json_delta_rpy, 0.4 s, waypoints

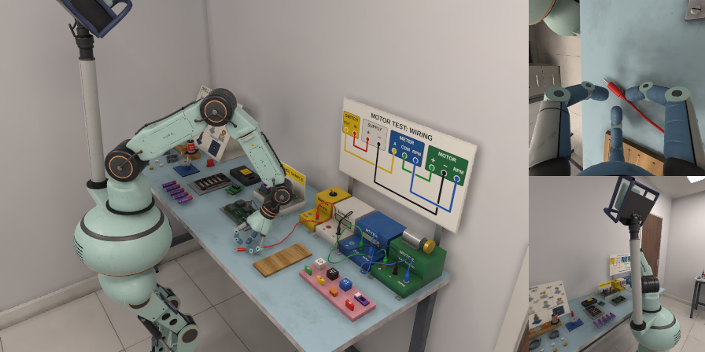R 255 -285 22, -47 26 -84, 74 -40 -54, 27, tips 0 -21 133, 19 11 132, -18 10 133. Base. Camera -390 -1388 998, 49 73 -48, 83 -56 -2

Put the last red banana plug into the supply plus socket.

{"arm": {"position": {"x": -5.8, "y": 2.3, "z": -13.8}, "thumb": {"thumb_x": 0.0, "thumb_y": -0.1, "thumb_z": -0.7}, "index": {"index_x": 0.1, "index_y": 0.1, "index_z": -0.1}, "middle": {"middle_x": 0.1, "middle_y": -0.1, "middle_z": 0.1}}}
